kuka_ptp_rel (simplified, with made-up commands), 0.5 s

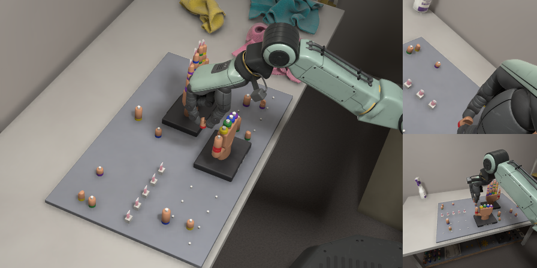R joints -4 1 116 -8 -81 12, 571 28 163, 1 0 -100, 99 -15 1, 0, tips 20 44 148, 22 71 150, 8 54 76, -14 51 68. Torso joints 660. Base. Camera 523 1120 1154, 3 -73 -69, -98 -14 10

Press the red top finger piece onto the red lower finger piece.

PTP_REL {A1 -4.19, A2 -4.33, A3 4.39, A4 -5.78, A5 -1.62, A6 8.41}
GRIP(0.3)
